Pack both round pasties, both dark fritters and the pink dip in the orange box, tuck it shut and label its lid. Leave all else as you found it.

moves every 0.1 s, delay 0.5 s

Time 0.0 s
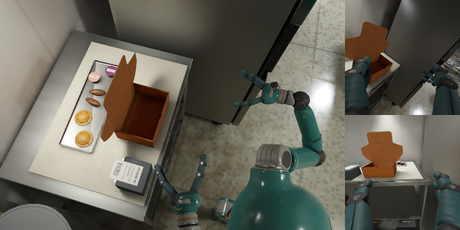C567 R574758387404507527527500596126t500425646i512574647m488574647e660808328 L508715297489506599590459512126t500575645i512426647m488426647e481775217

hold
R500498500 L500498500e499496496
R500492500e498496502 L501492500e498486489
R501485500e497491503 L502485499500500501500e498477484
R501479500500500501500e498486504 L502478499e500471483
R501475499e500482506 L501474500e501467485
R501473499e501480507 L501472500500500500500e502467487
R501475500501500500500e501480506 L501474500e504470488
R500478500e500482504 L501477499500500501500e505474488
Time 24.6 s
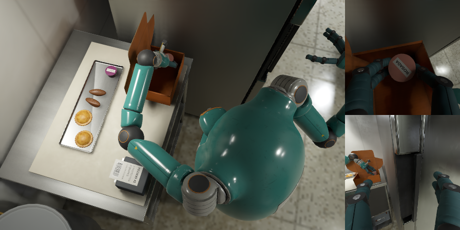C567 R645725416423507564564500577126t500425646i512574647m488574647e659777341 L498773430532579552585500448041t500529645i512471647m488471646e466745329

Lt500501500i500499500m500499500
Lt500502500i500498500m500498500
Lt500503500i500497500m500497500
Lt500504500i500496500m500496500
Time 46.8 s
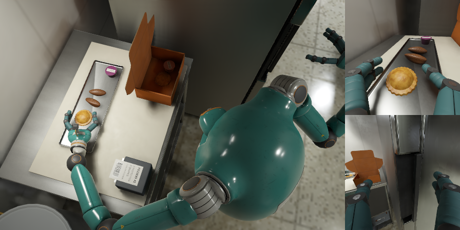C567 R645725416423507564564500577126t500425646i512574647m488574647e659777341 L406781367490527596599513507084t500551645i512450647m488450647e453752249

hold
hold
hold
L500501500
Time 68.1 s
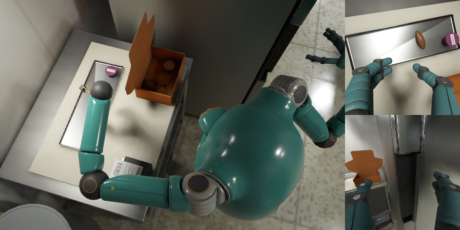C567 R645725416423507564564500577126t500425646i512574647m488574647e659777341 L427764372472594521548495588044t500531646i512470647m488470647e443727287

L499521514500496502500
L500515503500499501500
L500505501
hold
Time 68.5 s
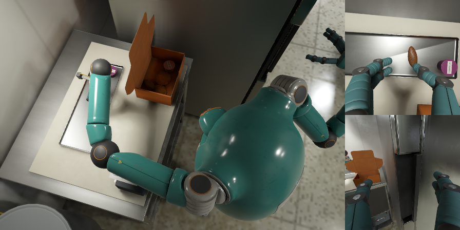C567 R645725416423507564564500577126t500425646i512574647m488574647e659777341 L421770390468594508522499598044t500531646i512470647m488470647e450726312

hold
hold
hold
L499506500500498500500
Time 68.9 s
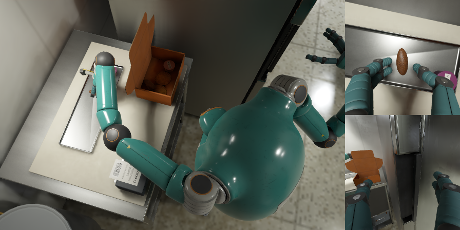C567 R645725416423507564564500577126t500425646i512574647m488574647e659777341 L420779397466594503512502599044t500531646i512470647m488470647e457729323

L498512500499497500500
L498514500498496500500
L498514501498496500500
L498514501498496500500
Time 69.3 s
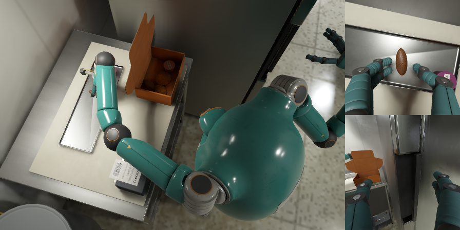C567 R645725416423507564564500577126t500425646i512574647m488574647e659777341 L420779398466594503512501599044t500531646i512470647m488470647e457729324

L498513500498496500500
L499507500
L500502500
hold
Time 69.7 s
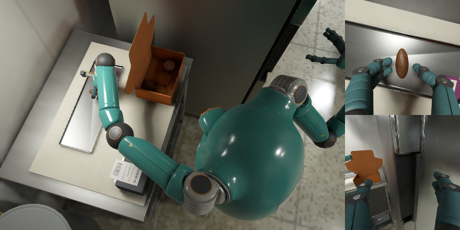C567 R645725416423507564564500577126t500425646i512574647m488574647e659777341 L419784398466594500507503600044t500531646i512470647m488470647e459730326

Lt500495500i500505500m500505500
Lt500487500i500512500m500512500
Li500512500m500512500
Lt500489500i500512500m500513500
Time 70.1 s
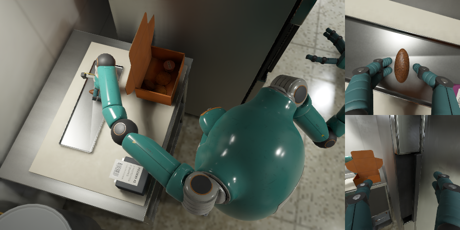C567 R645725416423507564564500577126t500425646i512574647m488574647e659777341 L419787398466594496503505600044t500531646i512470647m488470647e462732329

Lt500498499i500502499m500501499
Lt500495498i500504498m500503499
Lt500492496i500506497m500505498
Lt500491496i500507497m500507498
Lt500492497
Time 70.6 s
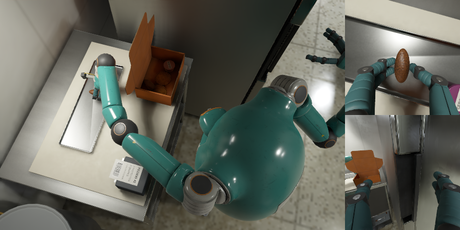C567 R645725416423507564564500577126t500425646i512574647m488574647e659777341 L419787398466594496503506600027t500522646i512478647m488477647e462732329

Li500508497m500508498
Li500508498
Lt500493498
hold
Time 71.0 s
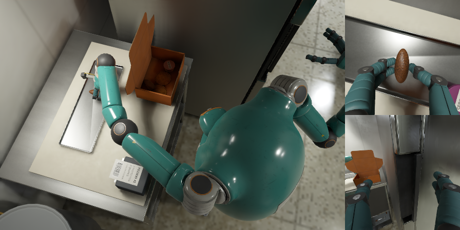C567 R645725416423507564564500577126t500425646i512574647m488574647e659777341 L419787398466594496503506600025t500520645i512479647m488477647e462732329

L499500501
L497493503
L495484506t500494498i500505498m500504499
L495475505501501500500t500496499i500504499m500503500
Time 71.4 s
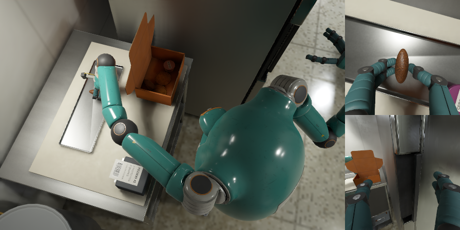C567 R645725416423507564564500577126t500425646i512574647m488574647e659777341 L419788398466594496503505600023t500519645i512480646m488478646e462732329

L496473500501502500500
L501478489501505499500
L507486479502507498500t500495499i500505499e471499462
L509491473502507498500
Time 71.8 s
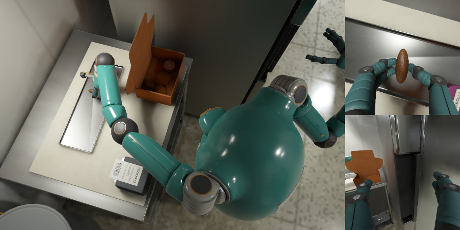C567 R645725416423507564564500577126t500425646i512574647m488574647e659777341 L418786399466594496503505600022t500519645i512481646m488479646e462731330

L512489467502509497500t500493498i500506498m500505498
L517487459503511496500m500506498
L519486453504512496500t500492497i500507498
L519486451504513496500i500507498
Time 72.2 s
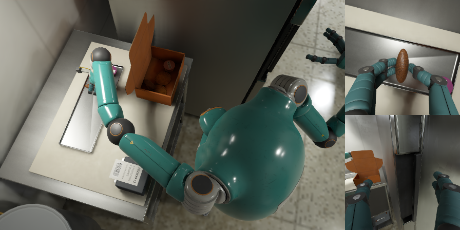C567 R645725416423507564564500577126t500425646i512574647m488574647e659777341 L418775397467594500508503600022t500519645i512481646m488479647e460726328

L520486453503514496500e489497442
L523486456503515496500e494494445
L530485462503516496500e498494452
L537484470503517497500
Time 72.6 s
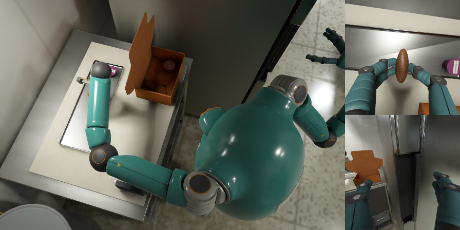C567 R645725416423507564564500577126t500425646i512574647m488574647e659777341 L424770381471595509523498597021t500519645i512481646m488479646e447728306

L543485484503517499500
L547486500502516500500
L548490514501515501500
L545492523500513502500t500494498i500506498
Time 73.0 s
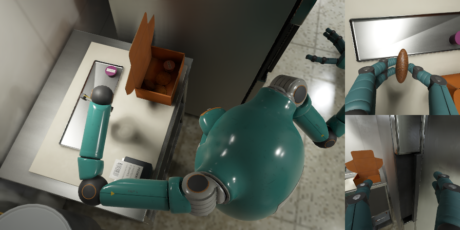C567 R645725416423507564564500577126t500425646i512574647m488574647e659777341 L433763361478596520543491590021t500518645i512481646m488479646e442727280

L541494528500510503500t500495499m500504499
L537495530500508503500i500505499
L533497529499507503500
L530497529499506503500
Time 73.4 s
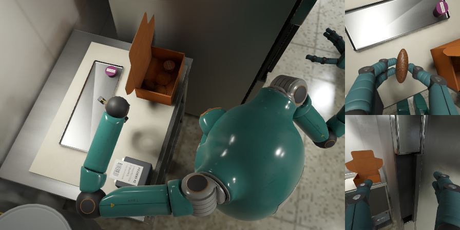C567 R645725416423507564564500577126t500425646i512574647m488574647e659777341 L453757356484595528564488576021t500518645i512481646m488479646e442725271

L529498531500505503500
L532498535500506503500e515492545
L533499539499505504500e520490548
L532499542499503504500e525490549
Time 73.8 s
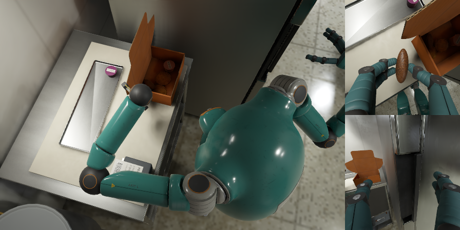C567 R645725416423507564564500577126t500425646i512574647m488574647e659777341 L470755369484594530575492566021t500518645i512481646m488479646e442725288

L530501544499501504500e529491548
L525502545499499504500
L518504545498494504500t500493498i500506498m500505499
L508506545497489504500t500492497i500507497
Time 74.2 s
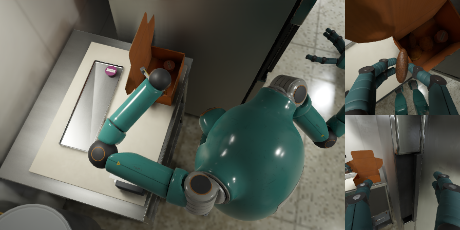C567 R645725416423507564564500577126t500425646i512574647m488574647e659777341 L484754383482593531581496559021t500519645i512481647m488479646e448722308

L497508540497485503500m500506498
L488509532497483502500
L483509526498482501500i500507498
L481509524498482501500
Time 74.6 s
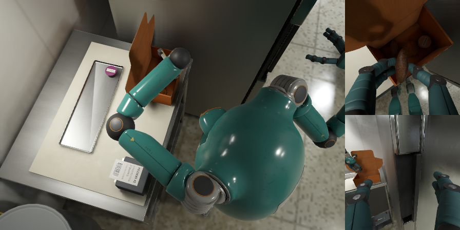C567 R645725416423507564564500577126t500425646i512574647m488574647e659777341 L496754403476593528580503559021t500519645i512481647m488479646e461718329

L482508522498484501500
L485507519498486501500
L489505513499490501500
hold
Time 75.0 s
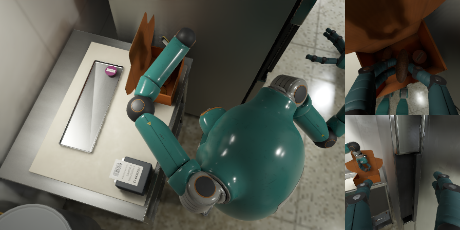C567 R645725416423507564564500577126t500425646i512574647m488574647e659777341 L494758418467593515565510576021t500518645i512481646m488480646e477716344

Lt500494498i500506498m500505499
Lt500495498i500505498m500504499
hold
L500505500i500505499
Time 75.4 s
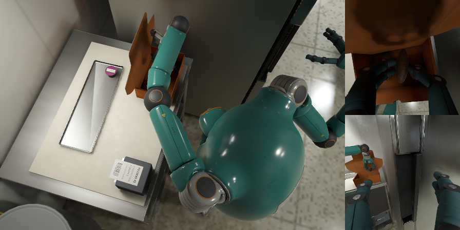C567 R645725416423507564564500577126t500425646i512574647m488574647e659777341 L488762427464593504545514588020t500518645i512481646m488480646e491715352

L499514500
L498525500
L497536501
L497539501e500518500
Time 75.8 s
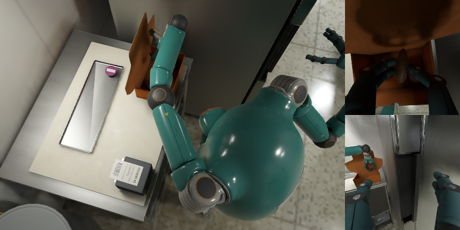C567 R645725416423507564564500577126t500425646i512574647m488574647e659777341 L487762428464593503544514589021t500518645i512481646m488479646e494715353

L497533501
L498525500
L499519500m500504499
L499511500t500498499i500502499m500502499
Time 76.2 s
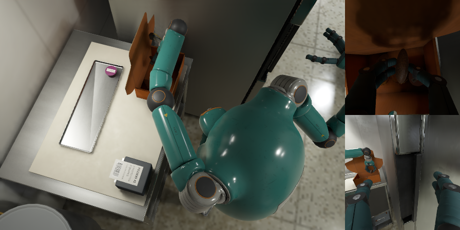C567 R645725416423507564564500577126t500425646i512574647m488574647e659777341 L486770428464593503544514589021t500518645i512481647m488479646e493719353

L499505500t500501500i500499500m500499500
L500501500t500502500i500498500m500498500
Lt500503500i500497500m500497500
Lt500503500i500496500m500496500
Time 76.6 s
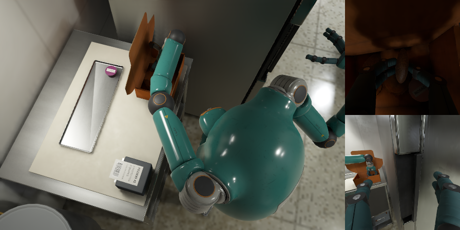C567 R645725416423507564564500577126t500425646i512574647m488574647e659777341 L485784428464593503544514589021t500518645i512481647m488479646e493726352

Lt500506500i500494500m500495500
Lm500497500
Lt500504500i500497500
hold
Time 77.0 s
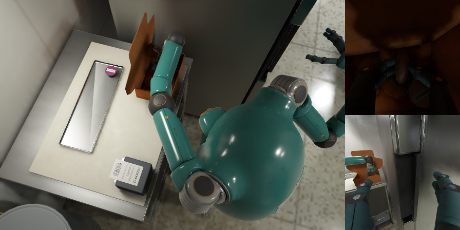C567 R645725416423507564564500577126t500425646i512574647m488574647e659777341 L485786428464593503544514589025t500521645i512479647m488478646e494728352

hold
hold
L501490500
L502478499
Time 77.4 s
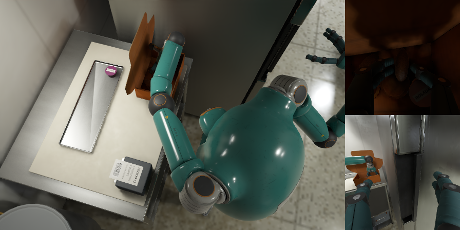C567 R645725416423507564564500577126t500425646i512574647m488574647e659777341 L485786428464593503544514589035t500526645i512474647m488474646e494728352

L503468497500501500500
L504465495500504500500t500505500i500496500m500496500
L504473493499511498500t500512500i500489500m500488500
L504486491499516497500i500489500m500489500e476493489
L504496491499517497500e476498487
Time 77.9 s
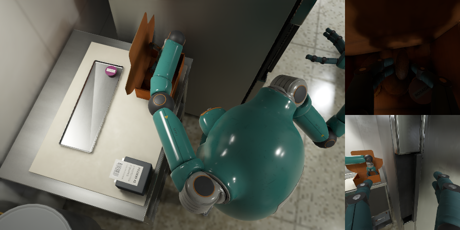C567 R645725416423507564564500577126t500425646i512574647m488574647e659777341 L485783428464593504544514589037t500527645i512473647m488474646e493727352

L504501491499518497500e479502487
L504502491499518496500
L504501491499518496500
L503502490499518497500
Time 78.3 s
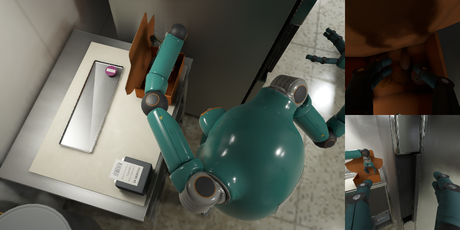C567 R645725416423507564564500577126t500425646i512574647m488574647e659777341 L487770425466594507554513583050t500534645i512468647m488467646e488721350

L502500489499518497500
L502500488500518497500
L501499488500519497500
L500499486500519497500
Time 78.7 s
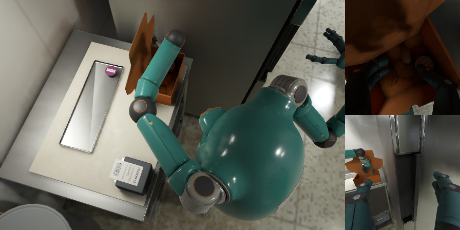C567 R645725416423507564564500577126t500425646i512574647m488574647e659777341 L489770422473595515575511565059t500539645i512462647m488462646e478721345

L499499486501518498500
L499499485501518498500e483501482
L498498485501518498500
L498497484501518498500
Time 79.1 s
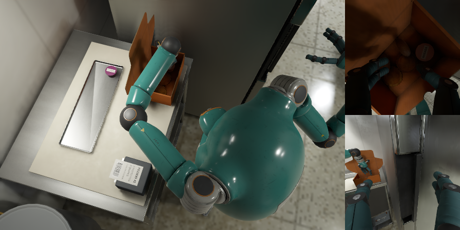C567 R645725416423507564564500577126t500425646i512574647m488574647e659777341 L490770417482596521591508541060t500539645i512462647m488462646e470723339

L497497483501518498500
L497497483501518498500
L496497483501518498500
L496498483502518498500
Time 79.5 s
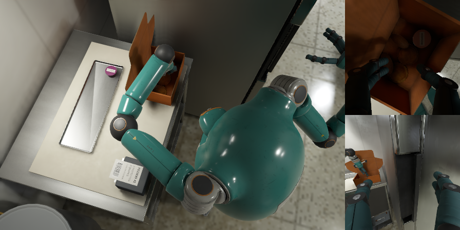C567 R645725416423507564564500577126t500425646i512574647m488574647e659777341 L490769411492596526599505514060t500539645i512462647m488462646e462725331

L497501483502518498500
L496511486501514498500
L496520490500509499500
L496517490
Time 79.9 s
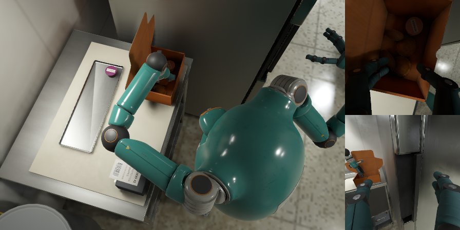C567 R645725416423507564564500577126t500425646i512574647m488574647e659777341 L489768403502596529599502487060t500539645i512462647m488462646e456726322

L495508487500501500500
L494502482
L493500477
L491500468
